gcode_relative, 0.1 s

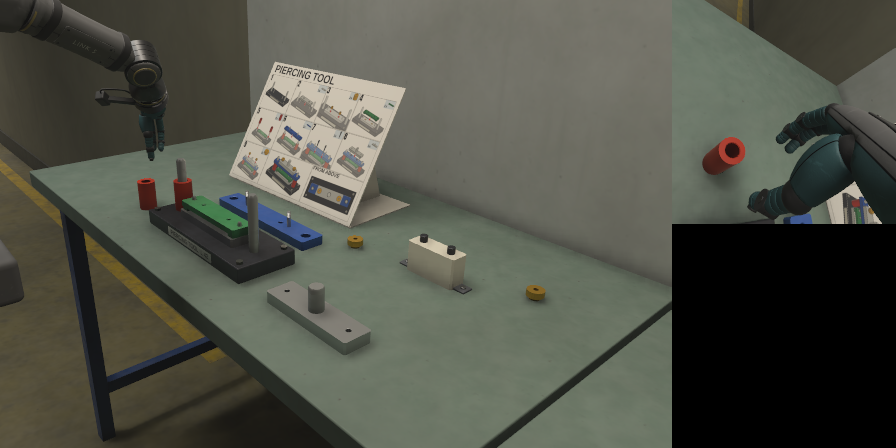R 489 59 135, -1 0 -100, 57 82 -1, 52, tips 13 7 105, 20 72 105, 5 72 105. Base. Camera 0 -1093 500, 59 70 -40, 77 -64 2

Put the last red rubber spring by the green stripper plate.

G91 G1 X-1.7 Y7.3 Z-7.0 A-0.1 B0.0 C1.4 S53.0
